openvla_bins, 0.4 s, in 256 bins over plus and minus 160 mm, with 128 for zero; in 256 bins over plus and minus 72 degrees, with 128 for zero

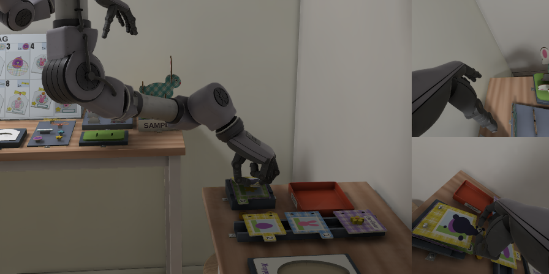R 112 111 1442, -1 95 31, 100 3 -6, 9, tips 15 28 108, 22 60 110, 5 44 66, -12 41 59, -27 39 53. L -287 -345 2127, 0 95 31, -73 21 -65, 96, tips 15 12 123, 26 -105 124, 5 -106 125, -16 -106 122, -40 -102 103. Base. Camera 609, 0 -95 -31

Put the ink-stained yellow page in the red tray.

128 127 128 128 128 128 0 128 128 128 128 128 128 128 128 128 128 128 128 128 128 128 128 128 128 128 128 128 255 128 128 128 128 128 128 128 128 128 128 128 128 128 128 128 128 128 128
